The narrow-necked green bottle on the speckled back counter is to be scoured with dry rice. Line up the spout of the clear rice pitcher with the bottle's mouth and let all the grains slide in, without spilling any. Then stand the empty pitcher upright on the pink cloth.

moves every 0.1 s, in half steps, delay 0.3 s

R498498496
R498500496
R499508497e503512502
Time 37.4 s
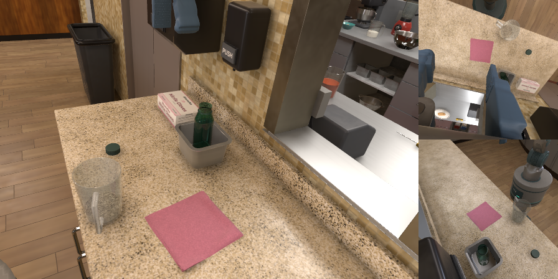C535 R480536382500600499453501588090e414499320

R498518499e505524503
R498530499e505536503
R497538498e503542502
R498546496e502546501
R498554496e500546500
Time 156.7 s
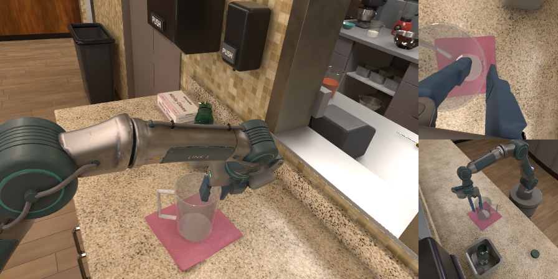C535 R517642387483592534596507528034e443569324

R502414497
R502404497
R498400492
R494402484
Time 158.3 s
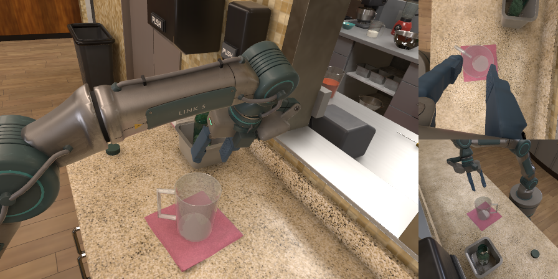C535 R513603378484592534596507528050e439566320

hold
hold
hold
hold
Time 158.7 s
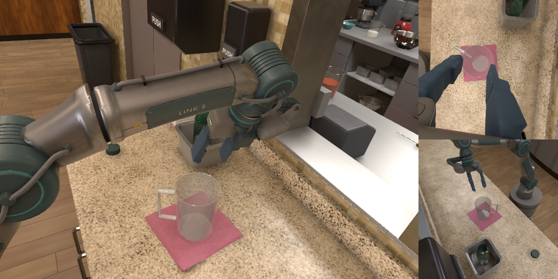C535 R513603378483592534596507528050e439566320

hold
hold
hold
hold
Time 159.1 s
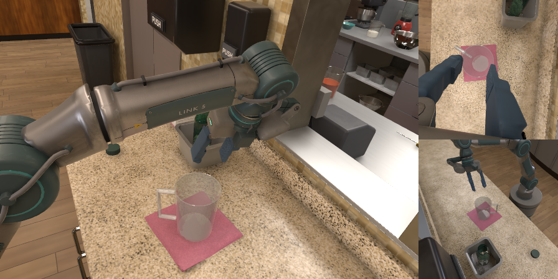C535 R513603378483592534596507528050e439566320

done
